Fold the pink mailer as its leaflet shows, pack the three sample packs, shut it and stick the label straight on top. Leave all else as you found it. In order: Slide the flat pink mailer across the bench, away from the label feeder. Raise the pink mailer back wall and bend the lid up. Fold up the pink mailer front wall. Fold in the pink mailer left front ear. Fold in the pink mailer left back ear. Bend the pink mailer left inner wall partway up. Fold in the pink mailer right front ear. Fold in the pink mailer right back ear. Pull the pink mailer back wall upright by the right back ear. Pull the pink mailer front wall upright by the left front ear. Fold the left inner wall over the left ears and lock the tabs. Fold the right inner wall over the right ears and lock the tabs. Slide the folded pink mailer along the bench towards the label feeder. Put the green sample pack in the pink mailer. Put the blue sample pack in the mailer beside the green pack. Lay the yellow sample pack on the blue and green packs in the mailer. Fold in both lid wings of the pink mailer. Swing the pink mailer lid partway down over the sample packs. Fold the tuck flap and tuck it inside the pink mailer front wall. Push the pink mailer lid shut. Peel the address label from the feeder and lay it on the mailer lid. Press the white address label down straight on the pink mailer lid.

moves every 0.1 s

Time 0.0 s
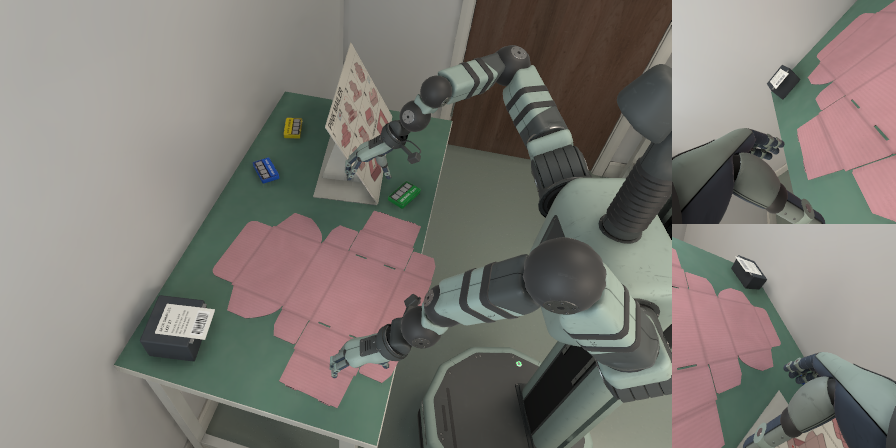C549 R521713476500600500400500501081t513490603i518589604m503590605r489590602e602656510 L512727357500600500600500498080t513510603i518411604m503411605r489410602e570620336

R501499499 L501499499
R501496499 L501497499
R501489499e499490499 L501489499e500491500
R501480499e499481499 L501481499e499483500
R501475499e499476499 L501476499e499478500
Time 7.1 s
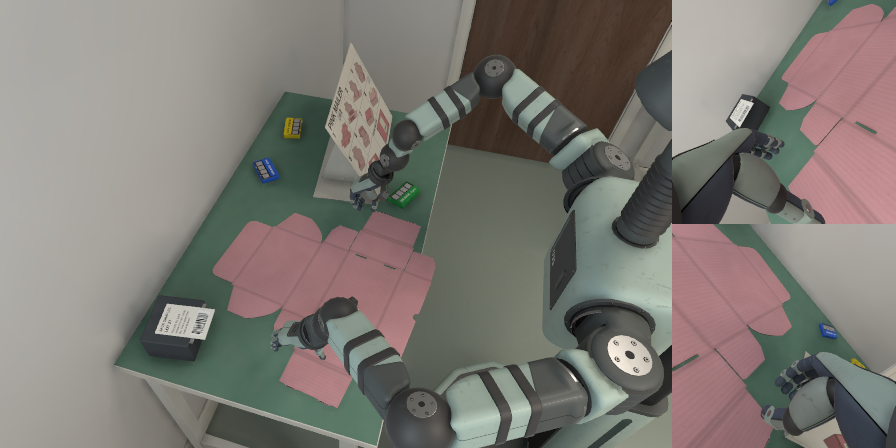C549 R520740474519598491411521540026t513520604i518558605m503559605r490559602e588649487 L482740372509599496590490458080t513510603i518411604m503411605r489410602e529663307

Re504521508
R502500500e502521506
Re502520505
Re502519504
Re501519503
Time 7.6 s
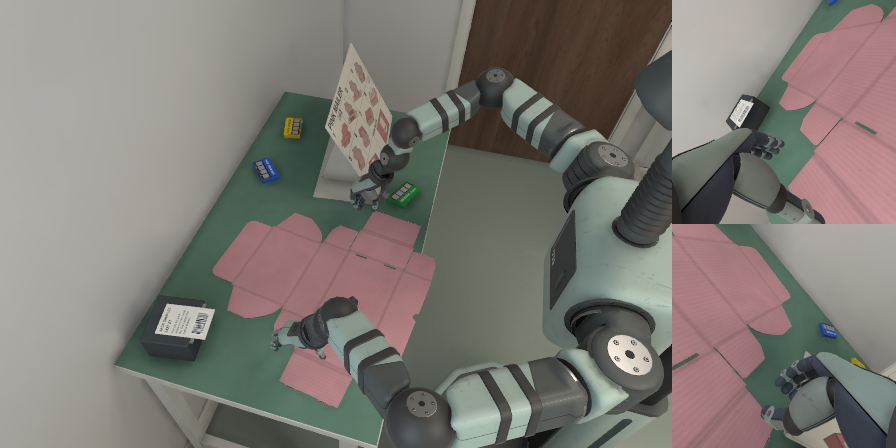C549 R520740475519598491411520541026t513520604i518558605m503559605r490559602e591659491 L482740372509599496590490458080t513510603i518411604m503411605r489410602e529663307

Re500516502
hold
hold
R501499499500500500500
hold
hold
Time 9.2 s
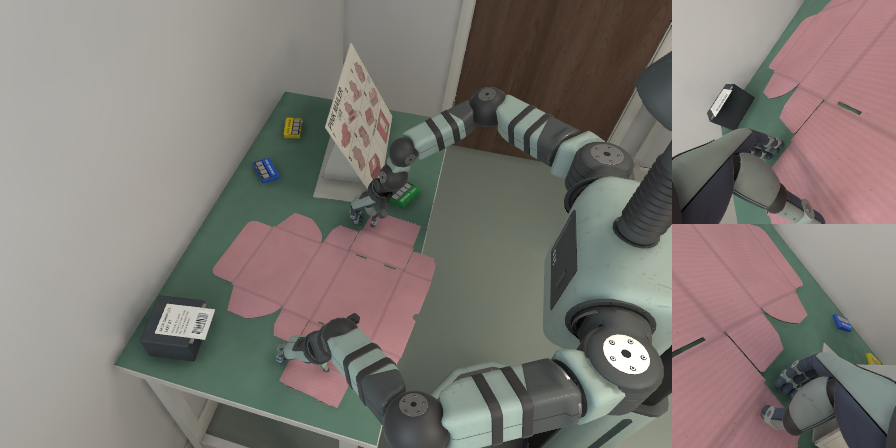C549 R520755474518598491411520541026t513520604i517558605m503559605r490559602e590671491 L483756372509599496590490459080t513510603i518411604m503410605r489410602e529671309

hold
R506503498i500502501 L504501498
R509502495 L508501496
R516502488500498498500 L517501489499499499500
R522502480500495498500 L527500482499497499500e506501479
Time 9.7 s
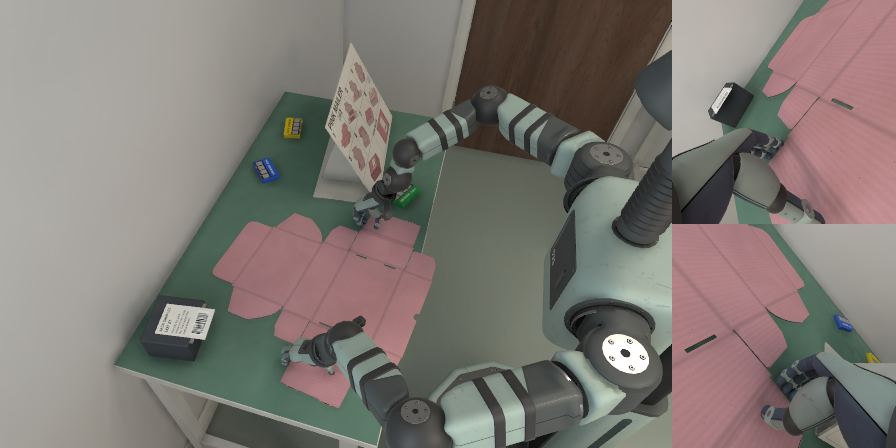C549 R524755471518598492410520540027t513520604i517560605m503559605r490559602e591670491 L488756369509599496591490459080t513510603i518410604m503408605r489410602e529671306

R527502472500493498500 L537501473500495499500m500503501e511503470
R529503466500491499500i501499500m500499500 L543501467500493499500m500504501e513500466
R526503468500492499500 L544501466500493499500e515499469
R521503475500493499500i501498500 L541501470500494499500i500502501m500504501e515501472
R512502486 L534501475499495499500m500504501
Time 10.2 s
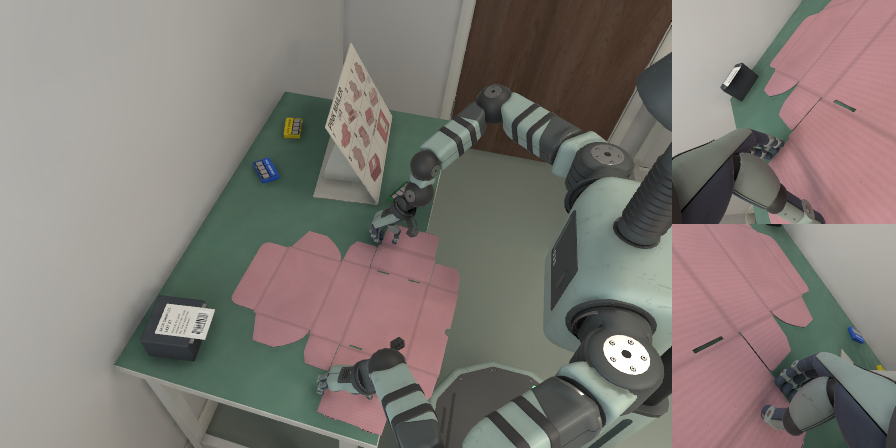C549 R535755458519598494406519528026t513520604i518559605m503559605r490559602e594671493 L508756354509600498595490470080t513510603i518411604m504409605r489410602e536671290

R506502495 L526501481499496499500
R503502499 L515501489
L507501495
hold
Lm499504501
R502501499 L501500499
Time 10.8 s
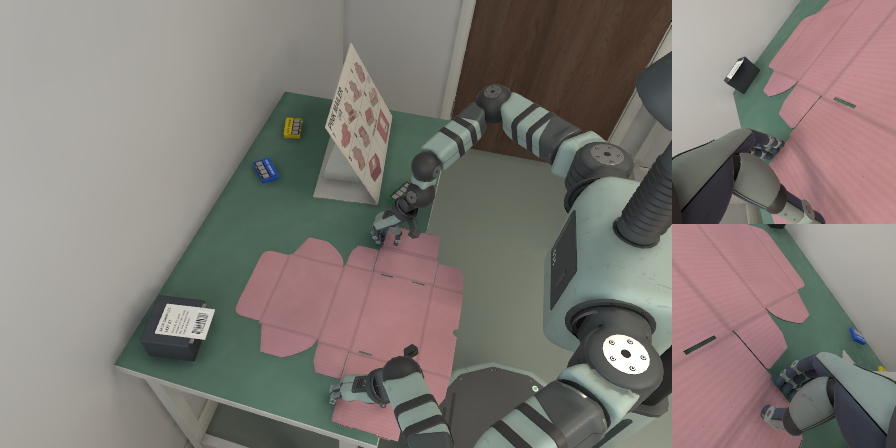C549 R535755457519598494406520528026t513520604i518558605m503558605r490559602e594671493 L513756351509600497595490472080t513510603i518411604m504410605r489410602e539671285

R500494499 L500494501
R498486498i499500500 L498486503i499500500
R496481497 L495480504m500501500
R498483495500498500500 L494479503i500499500m500498499
R503486490501491502500 L491482501503498498500m500497499
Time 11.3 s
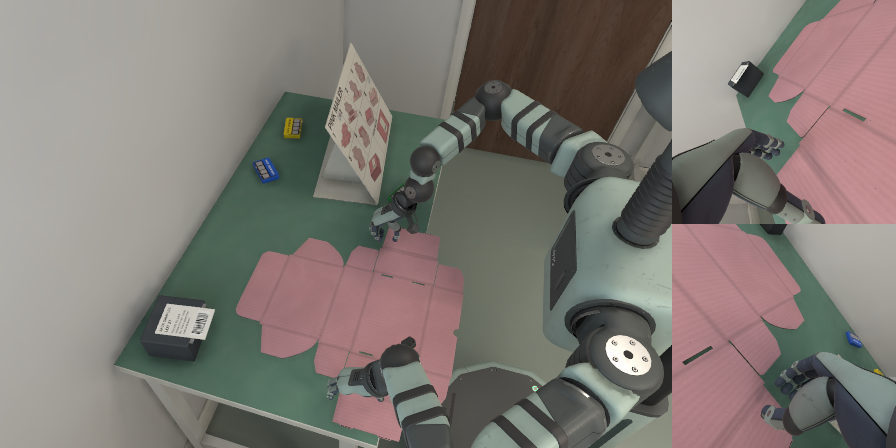C549 R534749456520598495406520527026t513520604i517558605m503558605r490559602e593667492 L511749352510599497595489472080t513511603i517411604m503413606r489410602e538667286

R508490483502484504500 L489485500506496495500
R513492476503477506500e509501506 L486487498510493491500
R516494470503472507500e511505507 L484488497514490487500
R518496468503469507500e512507506 L483489496517487484500
R518497467504469507500 L482490497519486483500
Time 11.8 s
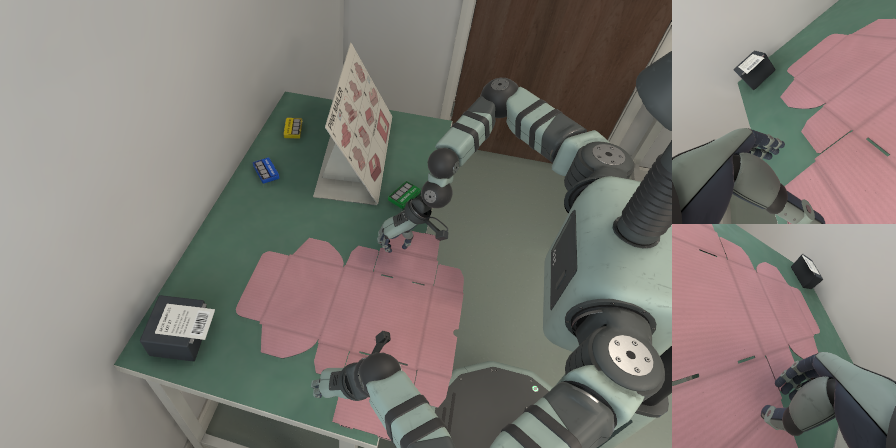C549 R540745444509599506401510486026t513520604i517558605m503558605r490559602e597668495 L504742352527594520596476483080t513511603i518412605m503411605r489410602e542665281

R519499466504469508500 L481492497521485482500
R520502465503470508500 L482494496522484481500e505511494
R523504463503470507500 L484495496522484480500
R525506460503469507500 L486496497521485481500
R523507462503471507500 L488497498520486483500
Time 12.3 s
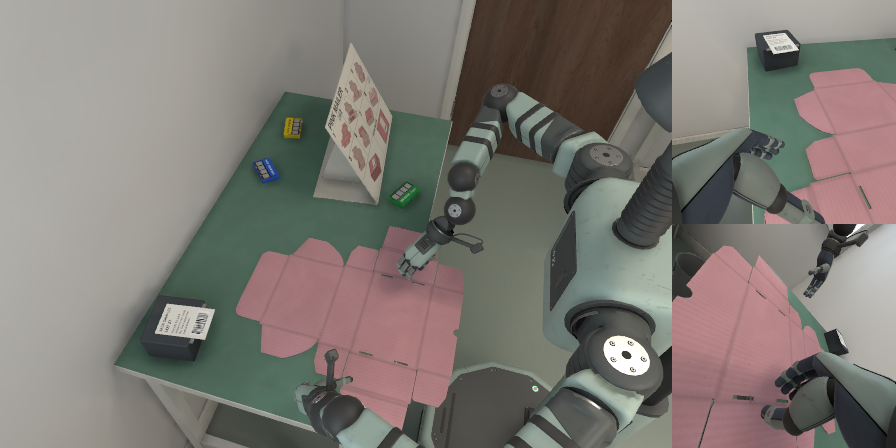C549 R550746425490599512423500436026t513520604i517558605m503558605r490559602e599673495 L495738351544565562585448494080t513511603i518412605m503411605r489410602e544669278

R520509467503475506500 L491500498519486483500
R515510475502483505500e495517494 L492500499519486483500
R509511483501491503500e496516495 L493501501520486482500
R505512490e497514495 L494501503521485481500
R503513493500499500500e497513495 L496502503522484480500
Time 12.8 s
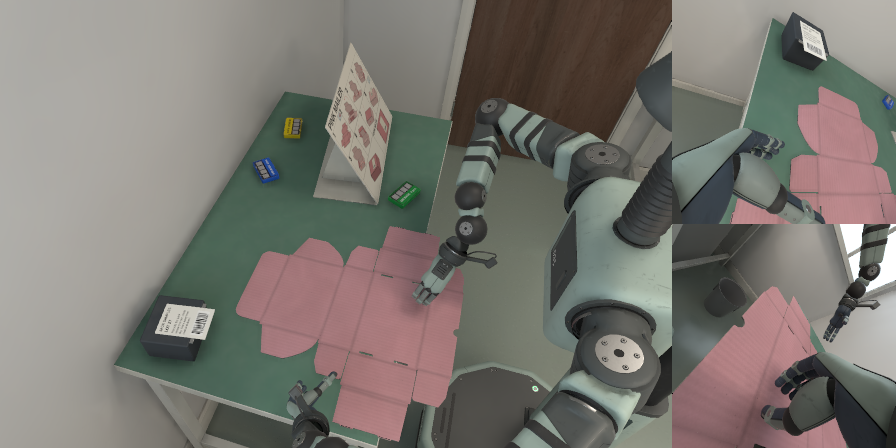C549 R556752412480597512443498418026t513520604i517558605m503558605r490559602e596680493 L490737352539523589566425491080t513511603i518412605m503411605r489410602e546676278

R502512496 L496501504522484480500
R501511499 L496501504521484481500
R501510501 L497501506520485482500
R500510501i501501500 L497502507519486483500
R500508501 L497501508517487485500
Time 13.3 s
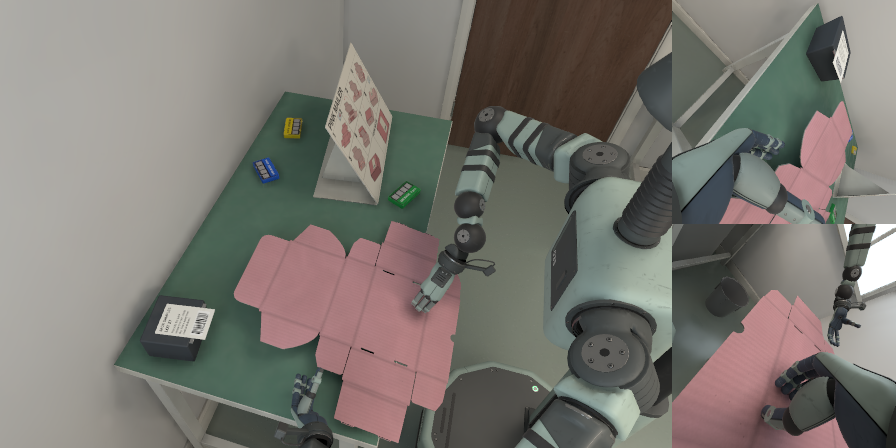C549 R556757411480597511443498418026t513520604i517558605m503558605r490559602e596685492 L486737355512478597542413475080t513511603i518412605m503411605r489410602e550688277

R500506501i501501500 L497501507514489487500
Rm500501501 L498500507511492490500
R501503502m500502501 L497500508508494493500
L496504508
Rr500501500 L496508508501499499500
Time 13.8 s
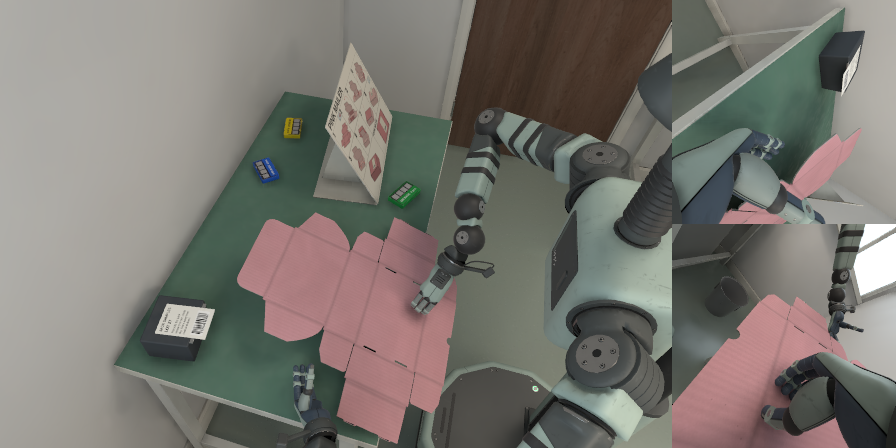C549 R556758411479597511443497418026t513520604i518559605m503557604r490559602e596686491 L484737359494461592532412465080t513511603i518412605m503411605r489410602e552696279

R501503502 L497511508
Rm500503502 L498513508
L500509510500501500500
Rm500504502r500501501 L501502514500503500500
L501498521499505501500
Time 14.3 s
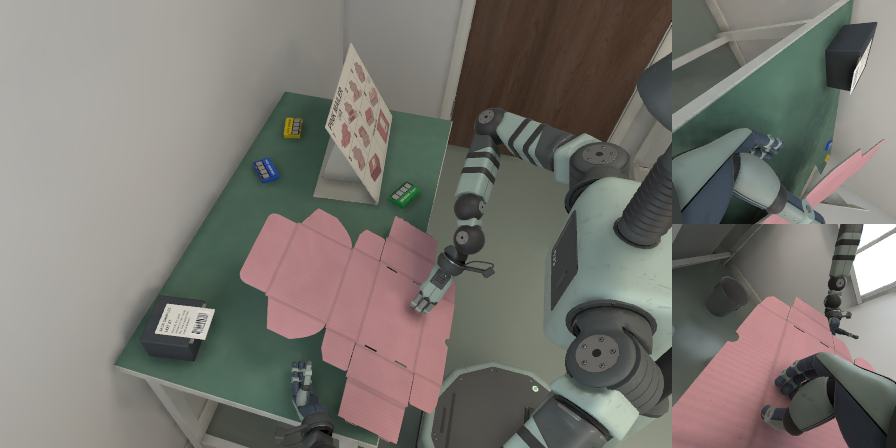C549 R556758411479597511443497418026t513520604i518559605m503558605r490559602e596686491 L483742364496461592531412464080t513511603i518412605m503411605r489410602e549699285

L501498526499506501500
L501499529499506502500
Rm500504502 L502499530499506501500
L502499529499506501500
R501502502 L501498527499506501500
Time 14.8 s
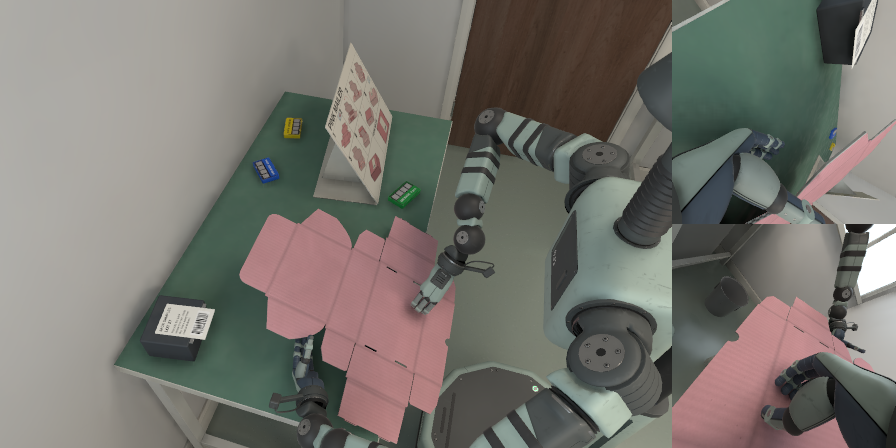C549 R556758411479597511443497418026t513520604i518559605m503558605r490559602e596686491 L483742378507462592529412462080t513511603i518412605m503411605r489410602e543700294

R500497502 L501498522499505501500
R500492502m500505501 L501498516500503501500
R499486501 L501499508500502501500
R498483500501500501500r500499500
R492482501503498506500m500499499
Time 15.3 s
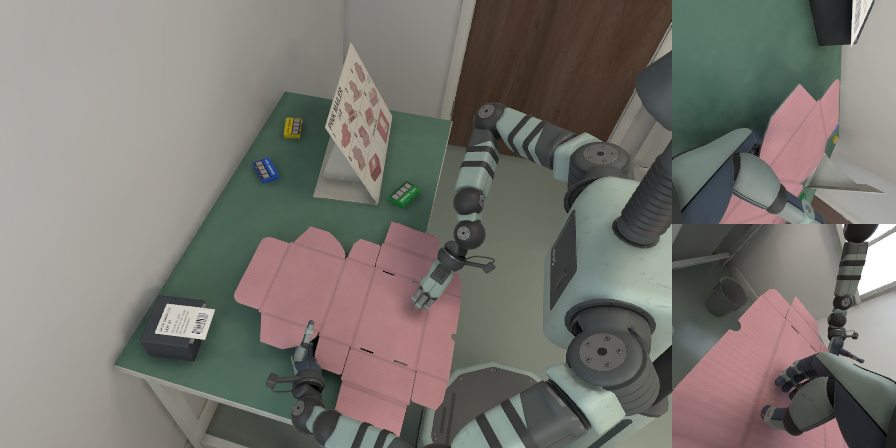C549 R555753412479597512443498418028t513520604i518559605m503563606r490560603e595682492 L483742385513463592528412461080t513511603i518412604m503411605r489410602e540700300

R485484502506495511500m500497499
R477489503510491518500m500496499e502505500
R471495503513489523500e507517500
R469504505513489524500
R471511506512491521500 Li500498499
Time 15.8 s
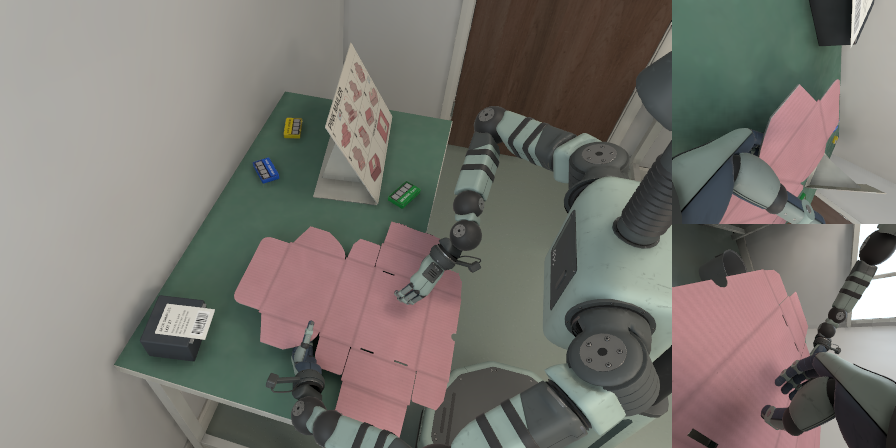C549 R541749414447582522457497410026t513520604i518559605m503559605r490559603e597686492 L483742385513463592528412461080t513511603i518412604m503411605r489410602e540699300

R483513505508494514500
R494512502
R500511500 L502499500
R502511500
R502512501i500501501
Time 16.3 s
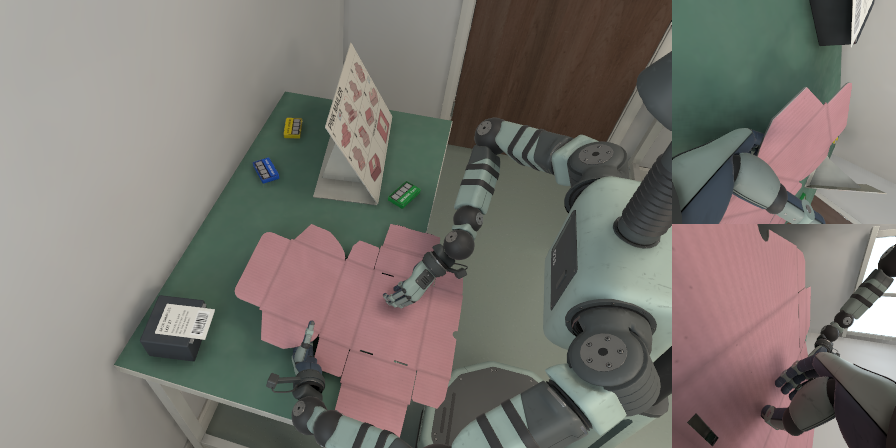C549 R536754415436573524462497408026t513520604i517557605m503559605r490559603e598692490 L484742385513463592528412461080t513511603i518411604m503411605r489410602e540699300

R502511501
R502509501i501502501 Li501498499
hold
Ri501504501
Ri502505501
L500498500500500501500
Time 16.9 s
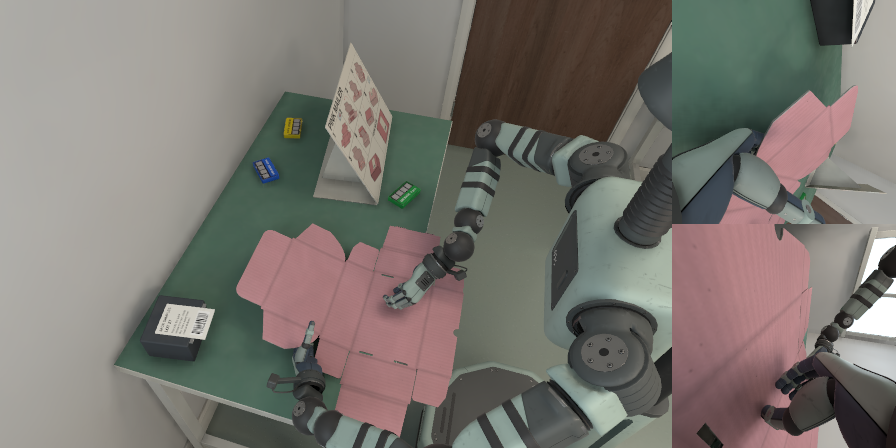C549 R536755414436573523462496408025t513520604i516556604m503559605r490559603e598693489 L484742385513463592528412461080t513511603i517411604m503410605r489410602e540700300

R502509502i503505502 L503494499499501506500
R502510502i504506502 L506488497499502512500e503497490
L509483496500503517500
Ri503507502 L511481495500503518500
Ri504507502 L515479495501504518500
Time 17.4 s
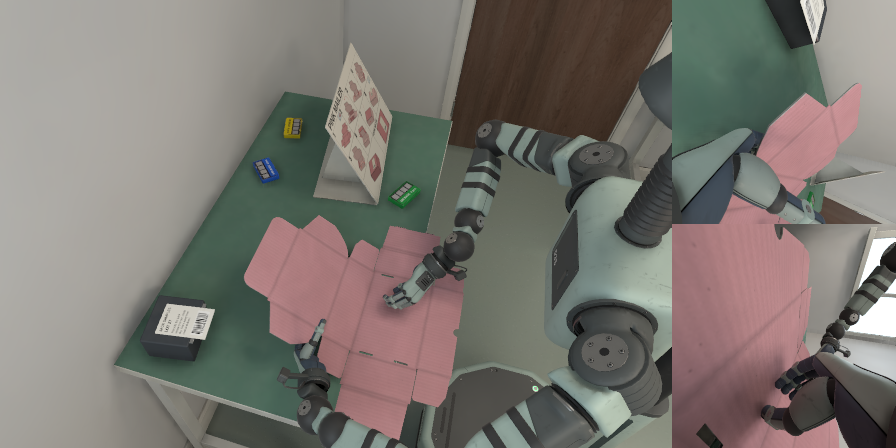C549 R536755414435573523462495408025t513520604i516556605m503559605r490559603e598693489 L488735383525468591547421460080t513511603i518411604m503410605r489410602e542697294

Ri504508502 L518478495501504518500i501499499
Ri504509502 L520479495502505517500
Ri505509502 L522481494502506516500i501499499
Ri505510502 L523484493502506516500i501499499m501500500
L524487493502505516500
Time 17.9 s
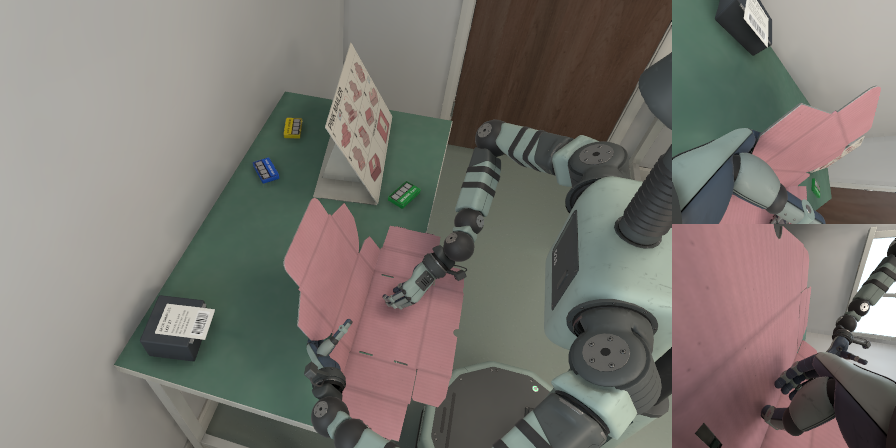C549 R536755414435573523462495408025t513520604i517556605m503559605r490559603e598693489 L500726380542476587564440452080t513511603i518412605m503410605r489408602e545692284

Ri505511502 L525491492503505515500m501501500
L526495492503505514500r500503501
Ri505511502 L527498492502504515500i500497498m500501500
Ri505512502 L527499491502503515500i500497499r500504501
L527500491502503514500i499497499r500505501
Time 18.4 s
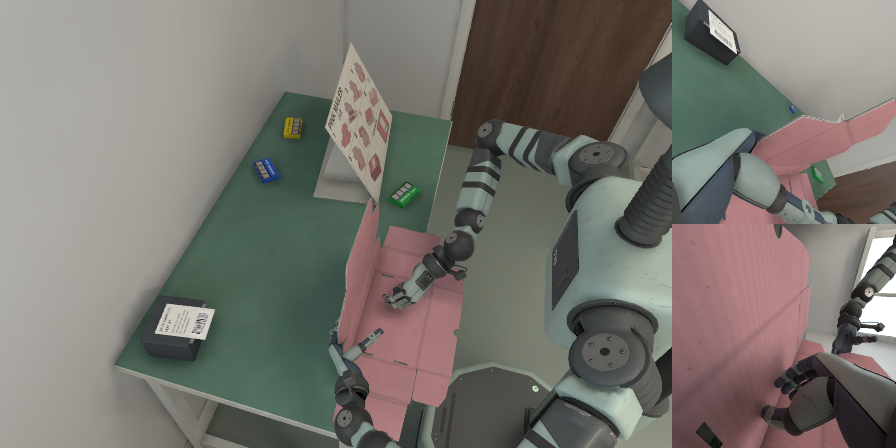C549 R536755414435572523462495408025t513520604i517557605m503559605r490559603e598693489 L514724376554485583574461445080t513511603i518412605m504410605r490407601e551688277

Ri506513502 L527501491502503514500i499498499
L527504491503503514500r500506502
L527508491503503514500
Ri506513502 L524510492504503513500
Ri505514502 L521511493504502511500
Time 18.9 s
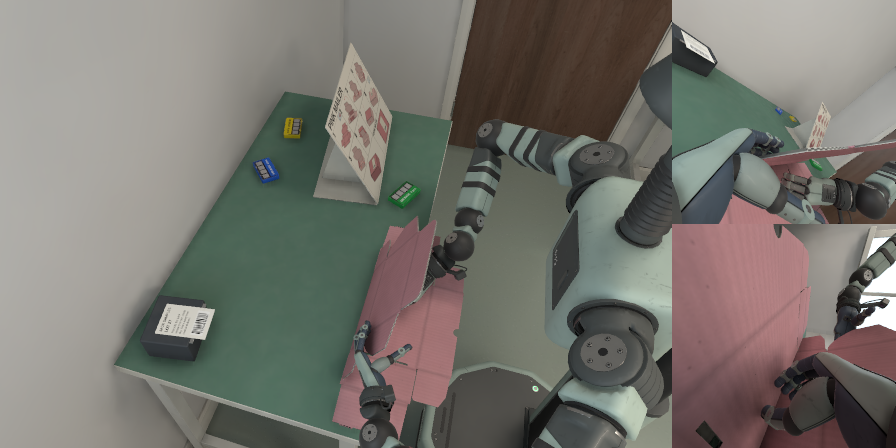C549 R536755415435572523462495408025t513520604i518557605m503559605r490559603e598693489 L527727371560495580579484440080t513511603i517411604m504411605r490410602e556688272

L517511495503502509500r500505501
Ri505515502 L513509496503502508500
L506504497
L498499498500500498500r499504501
Ri505515502 L481490496496498490500r499503501e501496497
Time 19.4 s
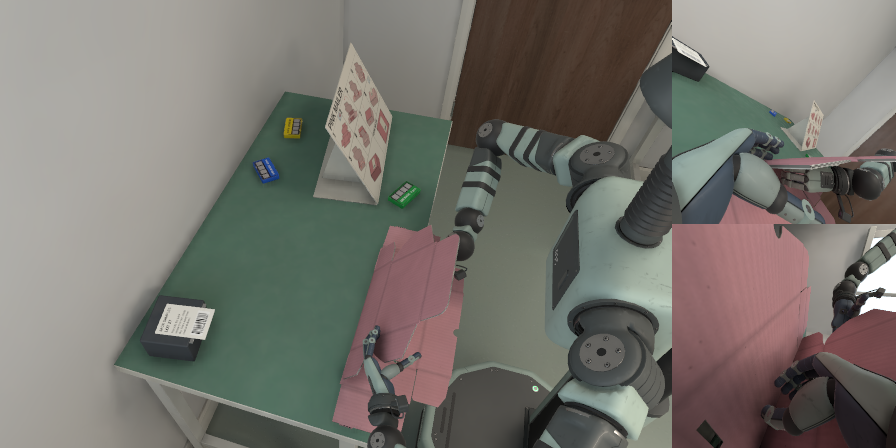C549 R536755415435572523462495408026t513520604i518557605m503559605r490559603e598693489 L530729369561497579578490439080t513511603i517411604m504411605r490412603e557689271

Ri505516502 L466484492494497483500r499502501
L455486486494497479500
L451490481495497478500r499500500
L454494477496497480500
Ri506516502 L461496473497497484500r500499500
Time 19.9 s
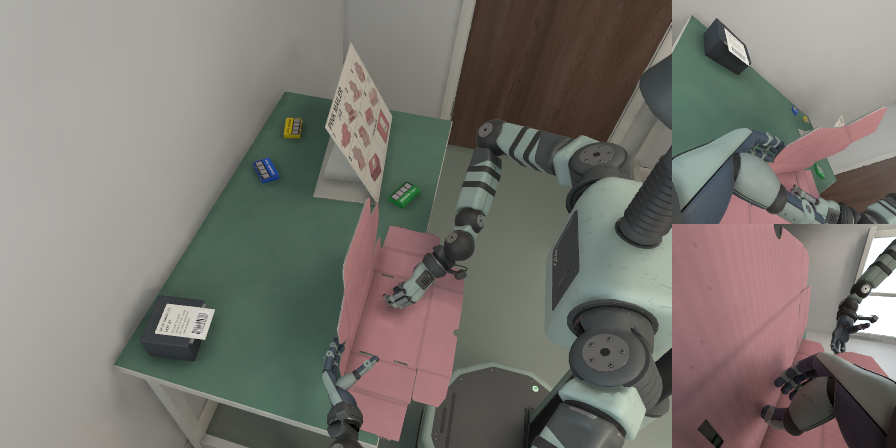C549 R536755415435572523462495408026t513520604i518557605m503559605r490559603e598693490 L507723360553484583572458445080t513511603i517410604m504410605r489413603e554686272

L474497472498498489500r501498499
Ri506517502 L485496474499499493500r501498499
L493498484
Ri506518501 L497499494r500499500
hold
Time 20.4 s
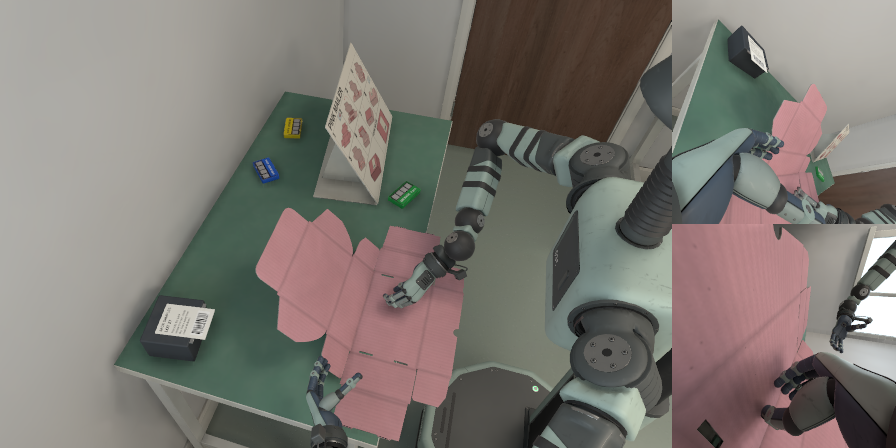C549 R536754415435572523462495408026t513520604i518557606m503559605r490559603e598693490 L501722352551480584569451447080t513511603i517411604m504411605r490410602e554684272

hold
R502508500 L505502501500499505500t500498500i500507501m500503500r500502500
R503504500i506518501 L511503501500499510500t500495501i500510501m500506500r500505500
R504499500i506518500e501499501 L517504502500500515500t500492501i500512501m500509500r500509500
R504495499 L521505503500500519500t500490501i500511501m500510501r500510500
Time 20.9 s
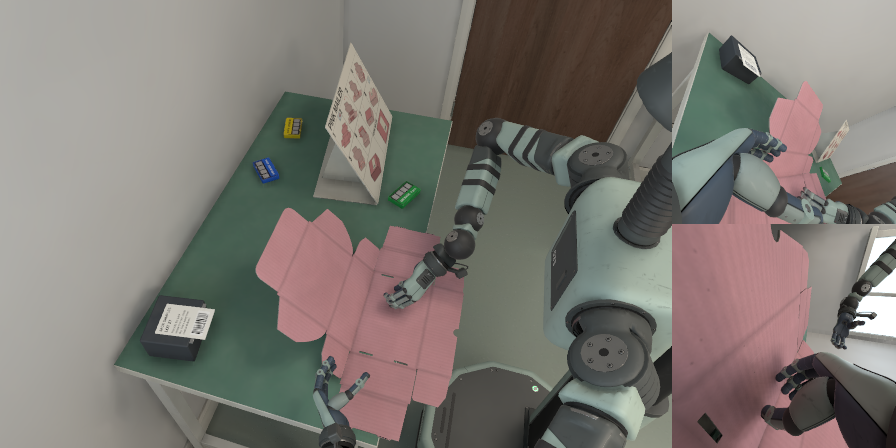C549 R537754415436573524462497408032t513520604i521570607m503559605r490559603e598692490 L506724353553489584576463447072t513504604i517422605m504418605r490417602e556684270

R503495499500499497500i503509499 L526505503500499522500t500489500i500511500m500511500r500511500
R501495499499499495500i499497500 L529506503500499525500t500489500i500511500m500511500r500511500
R498496499498498489500i495487500 L532507503501499527500t500489500i500511500m500512500r500511500
R495496500496498481500i495485500 L533508503501499528500t500489500i500511500m500511500r500511500
R493497501494498474500i497489499 L533509503500499529500t500488500i500505500m500512500r500511500
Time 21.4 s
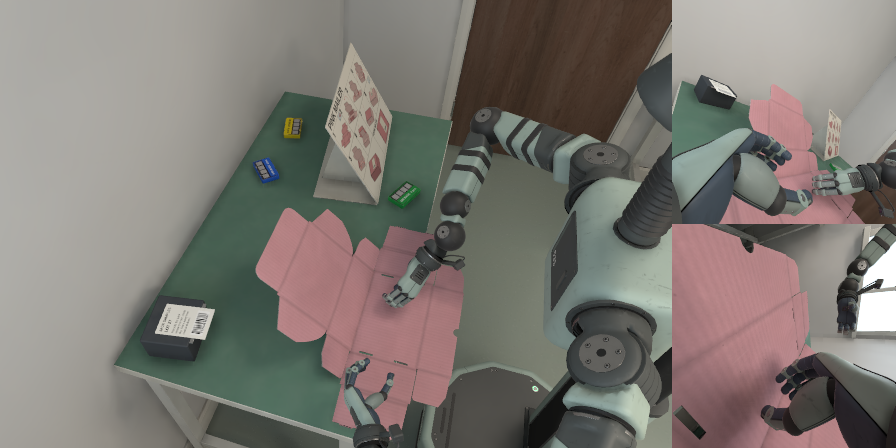C549 R536752414452586519465501406028t513520604i518562606m503559605r490559603e593684490 L522728354550513585586503449039t513488605i517439605m504435605r490434602e562682265

R493498501494498471500 L534509503500499529500t500490500i500504500m499505500r500505500
R494499502494498470500 L534509502501498529500t500497500m499505500r500505500
R494499502494498471500e476487483 L534510501501498528500t500497500r500503500
R496503501495498476500e480497483 L534509500500498528500t500495499i500504499m500503499
R498506499496498483500 L535509500500498529500t500499500i500501500m500501500
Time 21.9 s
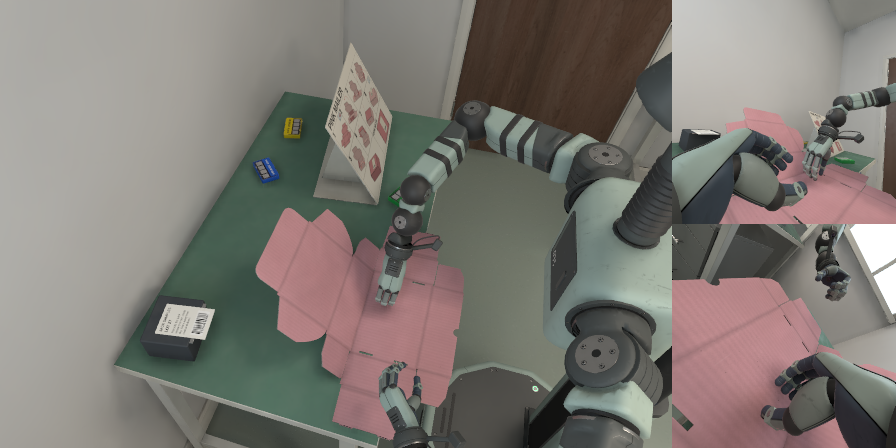C549 R534753415497600509471507405027t513520604i518559605m503559605r490559603e581674483 L538734354534535587575545452024t513479604i517442605m503442605r490440602e567681262

R500508500497499490500 L537509500501497531500t500499500e509506497
R501508500 L539509500501497533500e509509498
R502507500 L540510499501496535500
R502507501 L540511499502496535500
L538512500502495532500
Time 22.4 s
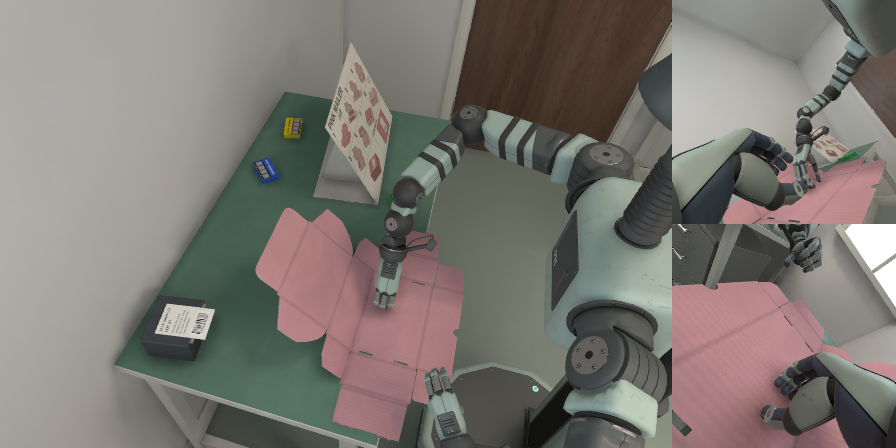C549 R533755414502600506472506404025t513520604i518557605m503557605r490559603e578676480 L557740354503545589539582457025t513480604i517442605m503442605r490441602e571686261

Rm500502501 L536514500501495529500
Rm500503501 L533515500501496525500
Ri500503501 L529517500501498520500
Rm500504501 L523520501500499513500
Ri499504501 L519525504500499507500e508526511
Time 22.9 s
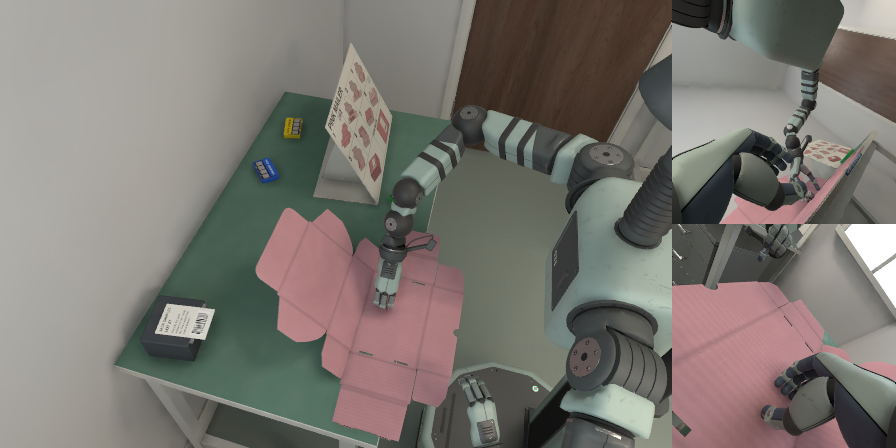C549 R533755414502600506472506404025t513520604i518557604m503557605r490559603e578676480 L572749354483541589510591460025t513480604i517442605m503442605r490441602e573697266

Ri499504502 L515536512
Rm500504502 L512544520
Ri500505502 L507543526
L502537529499500500500
Ri500506501m500503501 L497528531498500500500
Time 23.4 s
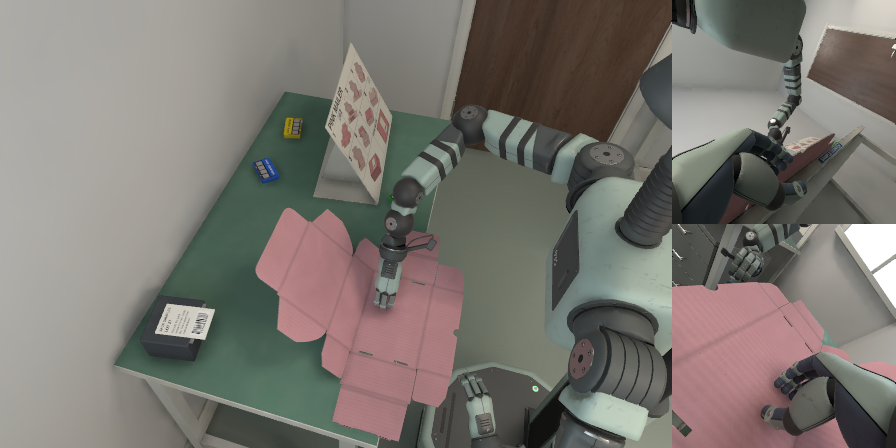C549 R533755414502600505472506404025t513520604i517557605m504559605r490559603e578676480 L576769366482541590508591460025t513480604i517442605m503442605r490441602e578718279

Ri500507501 L493519530497500499500
L489509525497500499500
Ri500507501 L488502520497500499500
Ri500507501 L488499514497500500500
L489498510e494498500
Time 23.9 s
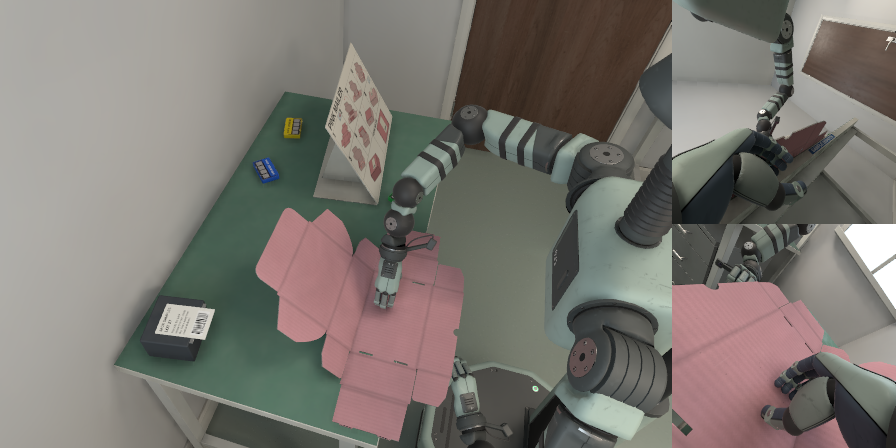C549 R533755414502600505472506404026t513520604i517557605m504559605r490559603e578676480 L570773377482545588509589456025t513480604i517442605m503442605r490441602e574722287

Ri500508501
Rm499502501 L498499501
hold
Ri500508501
L500499500
R502509501i500509501 L500494501
R502511501 L501488502499500500500
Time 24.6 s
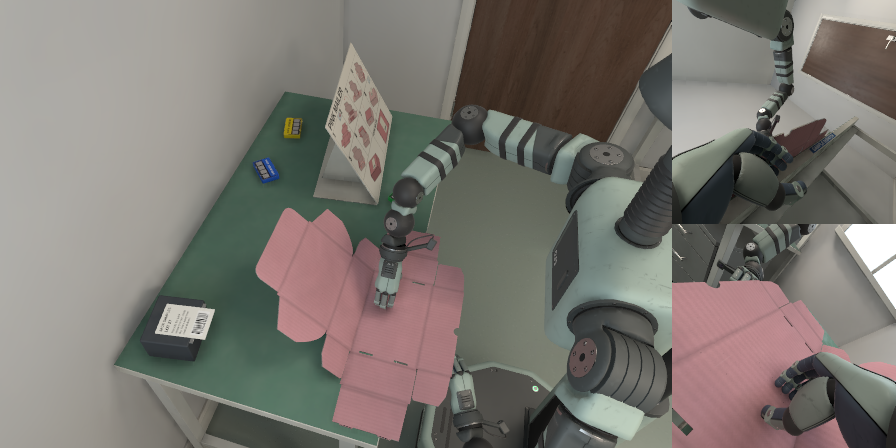C549 R533755414502600505472506404026t513520604i517557605m503559605r490559603e578676480 L569772377482545587509589456025t513480604i517442605m503442605r490441602e574721286

R502511502 L501479501495500499500
Ri501510502m500502502 L500471500492500498500
Ri501511502 L498467501489500498500
L495466502487500498500
Ri501512502m499503502 L490467503485500497500
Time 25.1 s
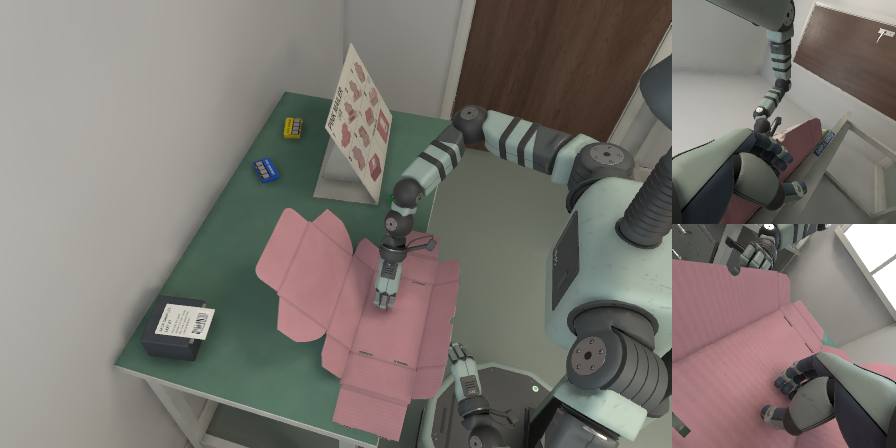C549 R533755414502600505472505404025t513520604i518556604m504558605r490559603e578676480 L568759378484559579512581443025t513480604i517442605m503442605r490444602e565708277

Ri500513503m499503503 L484469505484501497500r499496500
Rm499504503 L479473506483502497500
Ri500514502 L475478507482503496500r499496500e489468490
L471484508481504496500r499496500
L469490509481506497500
